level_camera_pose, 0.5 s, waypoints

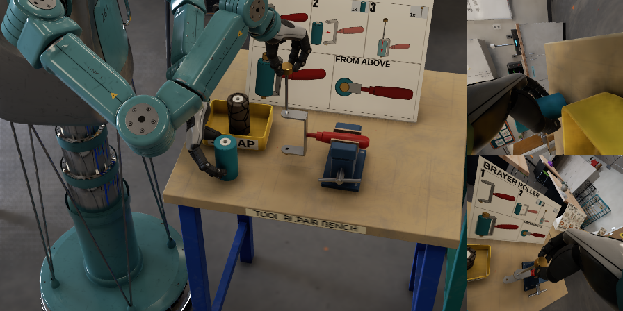R 62 968 1269, 1 100 0, 83 -1 56, 18, tips 14 30 125, 24 63 125, 6 63 124. L -76 1209 1245, 71 61 -35, 44 0 90, 53, tips 15 -13 124, 21 -81 126, 4 -80 126. Base. Camera 1245, -3 69 72, 100 5 0
R515742567501600500583499556018t500500500i500500500m500500500 L481802561571561465544500590053t500500500i500500500m500500500 B500500500

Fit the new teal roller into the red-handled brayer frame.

R515742567501600500582499557003t501515495i499491497m500494498 L482803561571561465544500590028t501487498i499512498m500509498
